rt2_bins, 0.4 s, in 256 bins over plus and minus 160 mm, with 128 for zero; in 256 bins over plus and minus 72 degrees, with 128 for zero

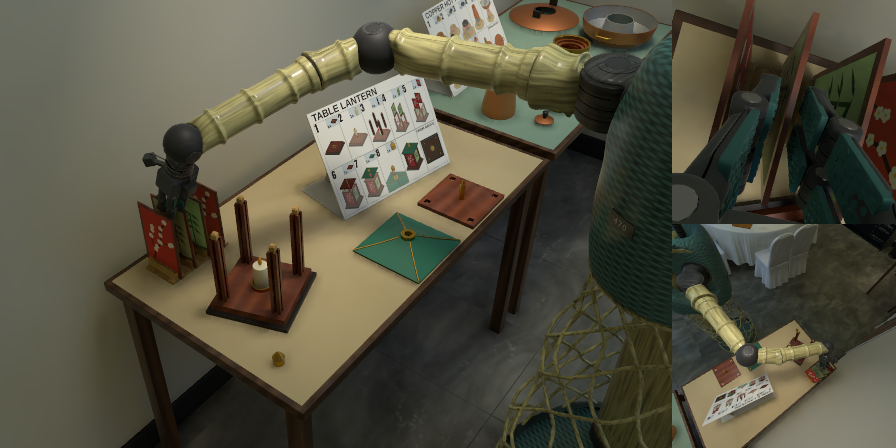R 874 -693 186, 17 -36 -92, -87 -49 3, 18. Base. Camera 1037 708 1222, -30 -72 -63, -92 39 -1

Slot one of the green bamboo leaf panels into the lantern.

0 128 128 128 128 128 128 255 128 128 128
